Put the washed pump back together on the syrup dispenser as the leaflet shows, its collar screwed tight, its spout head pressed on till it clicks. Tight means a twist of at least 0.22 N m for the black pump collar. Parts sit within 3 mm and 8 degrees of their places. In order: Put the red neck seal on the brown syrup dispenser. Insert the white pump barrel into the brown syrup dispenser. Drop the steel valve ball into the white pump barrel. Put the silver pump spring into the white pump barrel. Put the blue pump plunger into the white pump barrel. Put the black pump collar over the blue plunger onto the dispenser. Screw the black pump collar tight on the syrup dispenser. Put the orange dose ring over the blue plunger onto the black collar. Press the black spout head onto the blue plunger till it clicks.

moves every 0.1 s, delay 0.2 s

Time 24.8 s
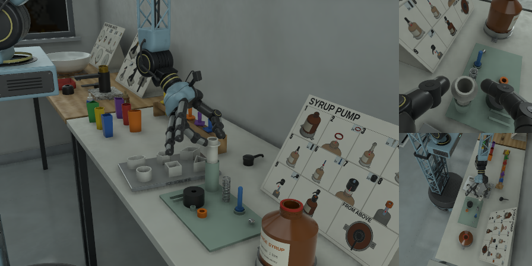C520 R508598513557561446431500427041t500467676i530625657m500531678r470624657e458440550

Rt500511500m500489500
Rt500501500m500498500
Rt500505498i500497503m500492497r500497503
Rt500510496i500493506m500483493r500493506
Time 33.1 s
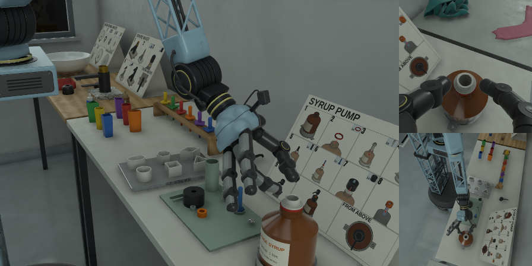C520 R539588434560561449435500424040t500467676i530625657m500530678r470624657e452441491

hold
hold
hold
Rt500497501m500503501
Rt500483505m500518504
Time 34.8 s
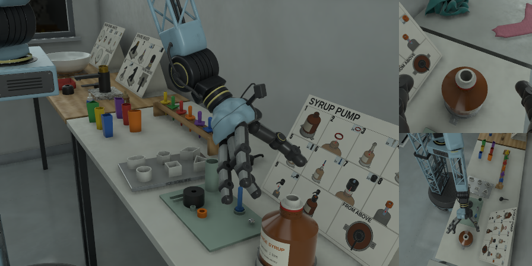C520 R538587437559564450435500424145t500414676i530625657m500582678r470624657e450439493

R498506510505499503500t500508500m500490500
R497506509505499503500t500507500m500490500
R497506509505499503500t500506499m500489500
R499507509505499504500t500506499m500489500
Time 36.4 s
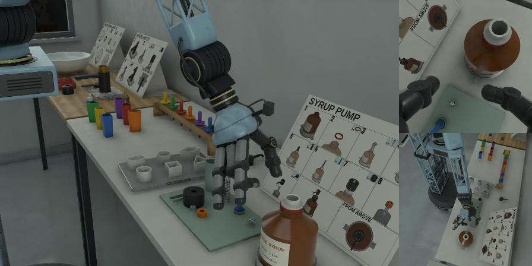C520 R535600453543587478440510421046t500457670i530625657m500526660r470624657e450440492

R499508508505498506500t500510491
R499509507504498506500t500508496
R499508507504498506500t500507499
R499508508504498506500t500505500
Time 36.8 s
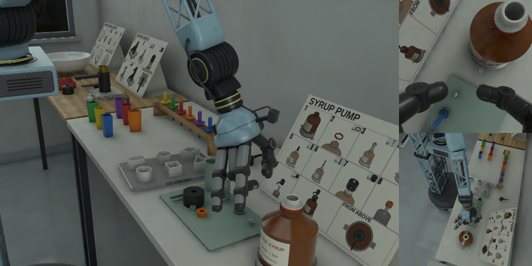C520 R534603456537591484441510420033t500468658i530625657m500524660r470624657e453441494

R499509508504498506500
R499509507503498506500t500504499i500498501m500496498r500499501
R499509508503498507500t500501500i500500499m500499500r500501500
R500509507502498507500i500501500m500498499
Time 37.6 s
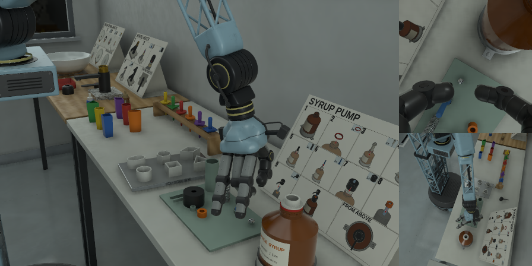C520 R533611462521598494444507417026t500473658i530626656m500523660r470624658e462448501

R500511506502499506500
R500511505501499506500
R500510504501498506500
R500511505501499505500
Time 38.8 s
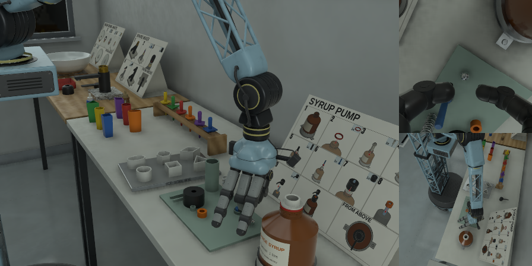C520 R532626467501600500447500415027t500474658i530625657m500524660r470624658e474463507

hold
hold
hold
R500508500
R501516500
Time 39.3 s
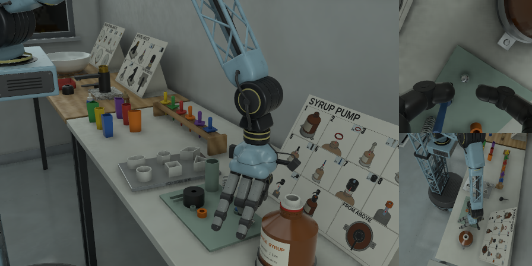C520 R532627467500600500447500415027t500474658i530625657m500524660r470624658e475464507

R501520500
R500516499
R499511500
R500507500
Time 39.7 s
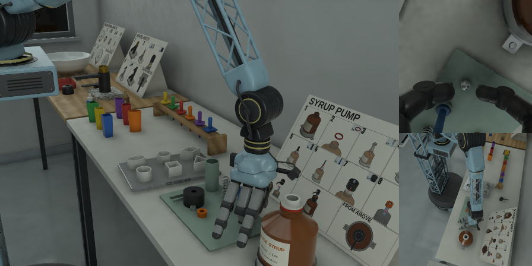C520 R533634467500600500447500415027t500474658i530625657m500524660r470624658e477470505

hold
R500501500
hold
hold
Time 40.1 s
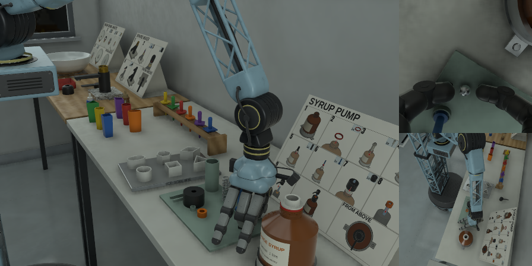C520 R533636467500600500447500415027t500474658i530625657m500524660r470624658e478471505

Rt500504500m500496500
Rt500505500m500495500
Rt500505500m500495500
Rt500504500m500495500
Rt500503500m500495500
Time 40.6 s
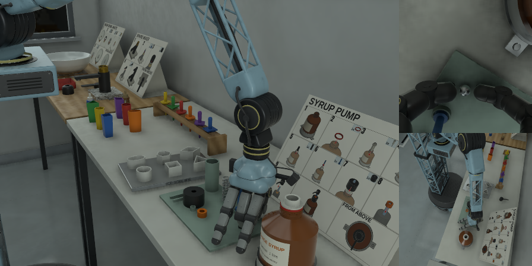C520 R533636467500600500447500415018t500478658i530625657m500520660r470624658e478471505

Rt500503500m500495500
Rt500503500m500495500
Rt500504500m500495500
Rt500500499m500499499
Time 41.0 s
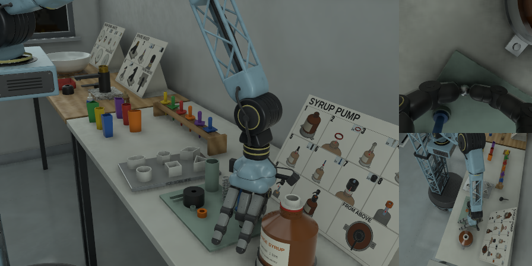C520 R533636467500600500447500415010t500481658i530625657m500514660r470624658e478471505

Rt500501498i500498501m500497497r500499500
Rt500502498i500494505m500495497r500495504
Ri500493506m500496498r500493506
R500495500t500503499i500492506m500495498r500494504
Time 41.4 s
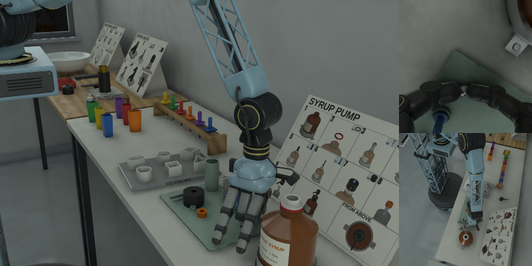C520 R533636467500600500447500415008t500481658i530621660m500513660r470617663e478471505

R500488500i500492506r500496503
R497477497497501497500i500492506
R493467491494501493500i500492505m500496498r500494504
R489460483491502489500t500502499m500497499r500498501
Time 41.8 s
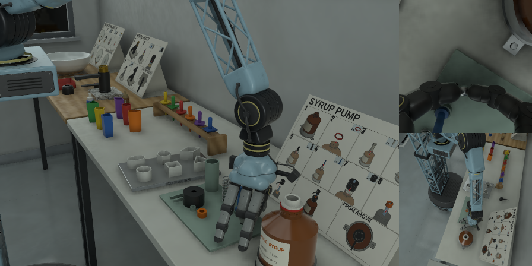C520 R532629466503600497447499415008t500481658i530612667m500513660r470613667e476467506

R486456473487503484500i500498501r500501499
R488456467484504481500r500501499
R491458465483504479500i500502499
R498461465483504478500
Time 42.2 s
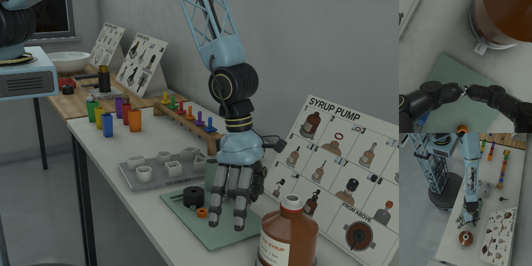C520 R528613456523596481443497418008t500481658i530608670m500513660r470611668e464449507

R506462463482504476500t500503499m500496498r500498501e476482479
R515463463482503476500i500499501r500497501e485492481
R524466467484503477500i500496502m500495498r500496502e495501484
R529472471487503480500t500504498r500495503e504508488
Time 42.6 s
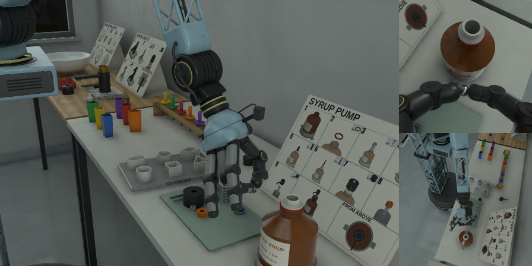C520 R531596440549576458438496421008t500481658i530609669m500513660r470608669e454440499

R530482478490502485500i500496502r500495503e510513492
R527491485493501489500i500496502r500495503e512515495
R520500492495500493500i500496502m500494497
R513505496497500495500
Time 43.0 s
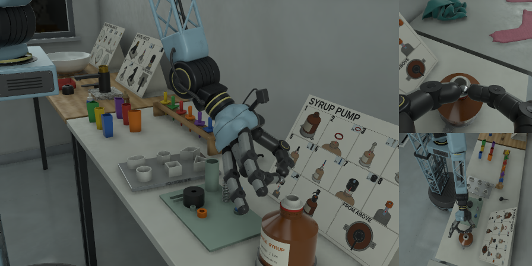C520 R542587430563557446435499424008t500482658i530604672m500513661r470603672e456444495

R506506499t500503498i500498501m500495497
R502506500t500502499i500502499m500496498r500502499
Ri500505498r500505497
Ri500507497r500506496
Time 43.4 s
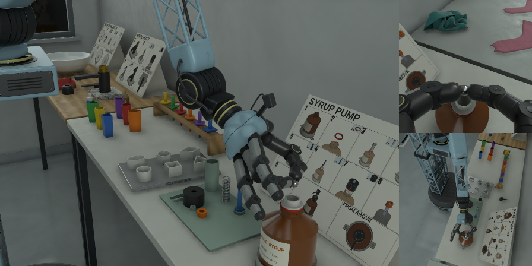C520 R546589428565552445435500424008t500481658i530601673m500513661r470601673e459448494

Ri500505497r500506497
hold
R499502500i500502498r500503498
R499506499
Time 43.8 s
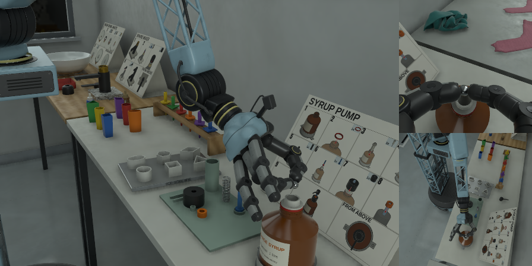C520 R546589429565552445435500424008t500481658i530608669m500513661r470609669e460448494

R498509499
R499509500
R500506500
hold
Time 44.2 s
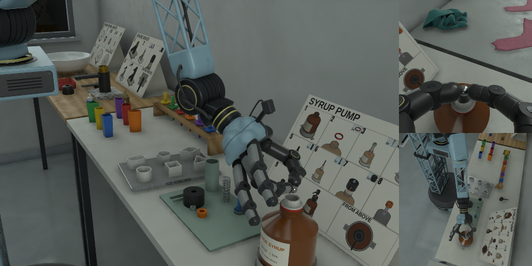C520 R545593428565552445435500424008t500481658i530610668m500513661r470610668e461450493

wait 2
Rt500501499m500498499
Rt500501500m500499500
Rt500499500m500501500
hold
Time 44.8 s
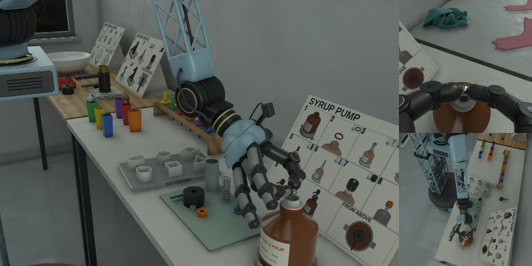C520 R545593428565552445435500424008t500481658i530610668m500513661r470610668e461451493

Rt500498500m500502500
Rt500496500i500506496m500505500r500506496
Rt500493500i500510493m500508500r500510493
Rt500492500i500511492m500510500r500511492
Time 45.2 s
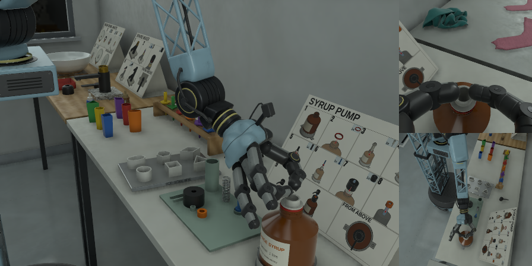C520 R545593428565552445435500424012t500479658i530611667m500515661r470611667e461451493

Rt500495500i500509493r500508493
Rt500498500r500505496
Ri500503497r500503497
Ri500502498m500500499
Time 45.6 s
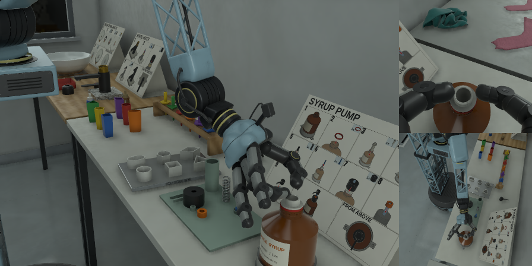C520 R545593428565552445435500424028t500473658i530623659m500524661r470622659e461451493

R498497502r500501499
R493491506
R488485510
R487483511
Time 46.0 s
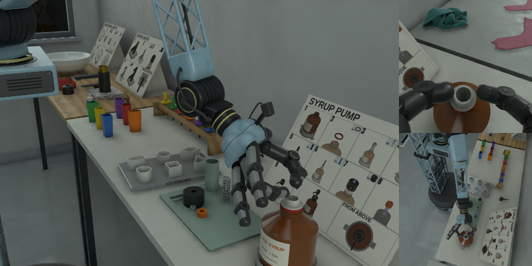C520 R544592429565552445435500424028t500473658i530624657m500524660r470624657e460449493

R489485510
R493490506
R496494503
hold
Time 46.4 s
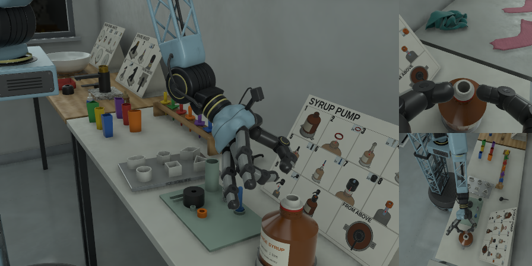C520 R540586433565552445435500424028t500473658i530624657m500524660r470625657e456443496

hold
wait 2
Rt500495505m500505505
Rt500479516m500523516
Rt500454521m500547520
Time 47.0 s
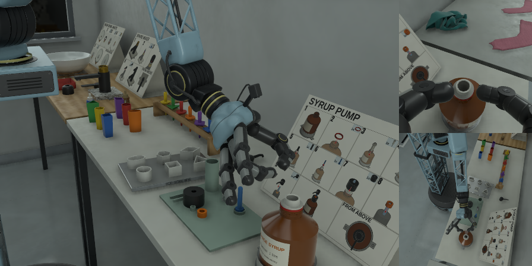C520 R540585433565552445435500424030t500472659i530624657m500525661r470625657e456442497

Rt500448514m500551513
Rt500459504m500541502
Rt500476497m500523497
Rt500487496
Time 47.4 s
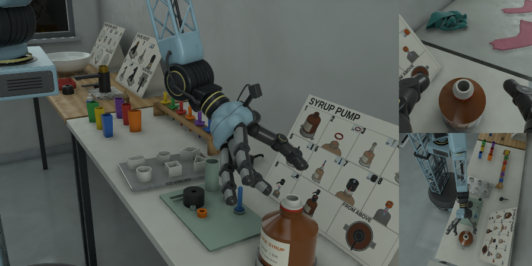C520 R540585433565552445435500424137t500420680i530624657m500580681r470625657e456442497

hold
R499500501t500497499m500500499
R496500504500499501500t500502499m500496500
R493500508500497501500t500507500m500492500
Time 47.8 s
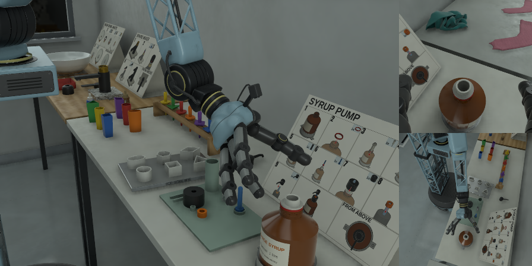C520 R539585433565552445435500424152t500409676i530624657m500590678r470625657e456442497

R490501511500496501500t500510499m500490500
R488502512501495501500t500510500m500490500
R489503513501495501500t500509500m500490500
R489504513501494502500t500507500m500490500
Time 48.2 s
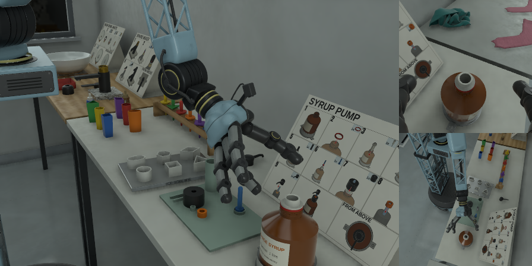C520 R536586437567554448439499421137t500419676i530624657m500579678r470625657e453441496

R490505513501494502500t500506500m500489500
R489505512501493502500t500506499m500489499
R489505512501493501500t500507499m500489500
R489504512501492501500t500508499m500489500
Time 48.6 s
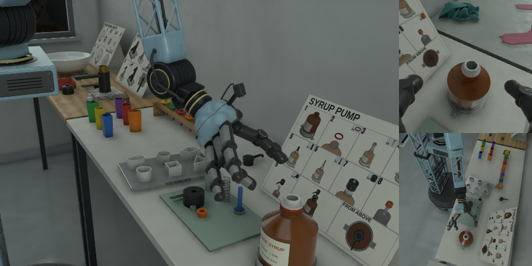C520 R531588443569556455446498416115t500427677i530624657m500565678r470625657e451439494

R490504512501492502500t500508500m500489500
R489505513501492502500t500508500m500489500
R489505512501492502500t500509500m500489500
R490505512501491501500t500509500m500488500
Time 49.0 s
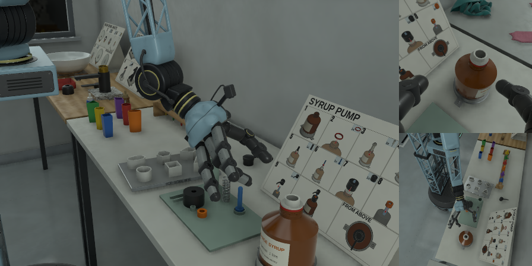C520 R526590449573558464457498410091t500436676i530624657m500550678r470625657e448438490

R490505512501491501500t500510500m500488500
R490505513501490501500t500509500m500488500
R490505512501490501500t500509500m500488500
R489506512501490501500t500510500m500488500
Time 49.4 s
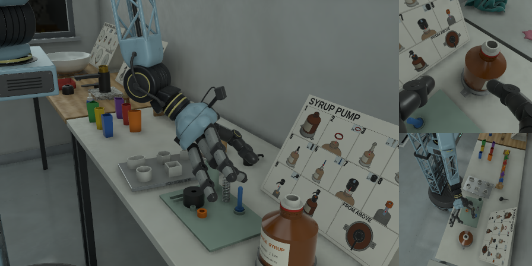C520 R523592454576560473468498405069t500446676i530624657m500538678r470625657e445438486

R490506512501491501500t500511500m500495500
R490506513501490501500t500512500m500495500
R490505513501490501500t500512500
R490506512501490500500t500512500
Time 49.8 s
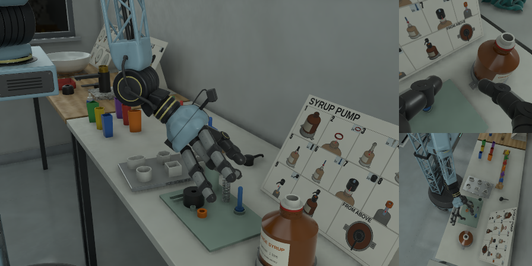C520 R519594459578561484481498402048t500457676i530624657m500528678r470625657e443439481

R491506512501490500500
R491506512501490500500t500506498i500498502m500490497r500498502
R491506512501490500500t500501500i500501500m500499500r500500501e498505491
R491507512501490500500t500503500m500502501e499506491
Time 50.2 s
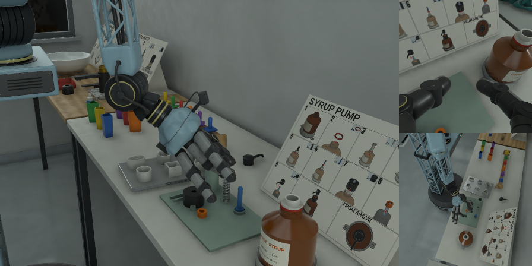C520 R515597464579561495495499400032t500468676i530624657m500524678r470624657e441440476

R491507513501490500500t500505499i500499501m500496499r500499501e499506490
R491506512501491500500t500500501i500499500m500502500r500500499e498506489
R491507513500491499500t500502500i500501499r500502498e499507489
R492508513500491499500i500504497r500504496
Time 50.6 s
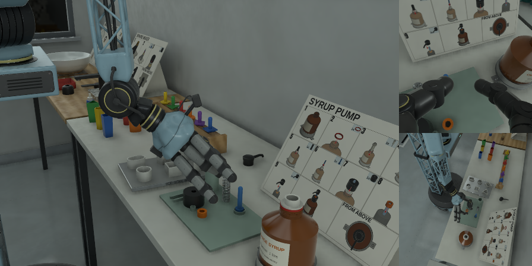C520 R511599470579561507509499400026t500471675i530622659m500521677r470622659e441442472

R493508513501491499500i500503497r500503497
R494506513501491499500t500501500i500502498r500505496
R493507513501492499500i500501499
R494508514501492499500r500503497
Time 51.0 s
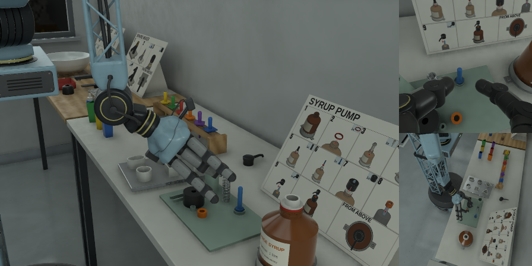C520 R508603476578560517521499402030t500472676i530624658m500525678r470622660e441446468

R495509514501492499500
R496509513501493499500
R497509513500493499500
R498510514500493499500
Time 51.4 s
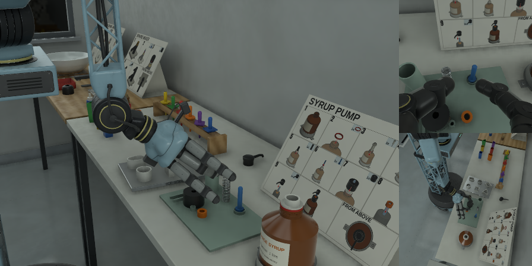C520 R506606481577559525532500405029t500472676i530624657m500525678r470625657e443450465

R501510513501494499500
R503511512501495499500
R506510510500495499500
R507509509500496499500
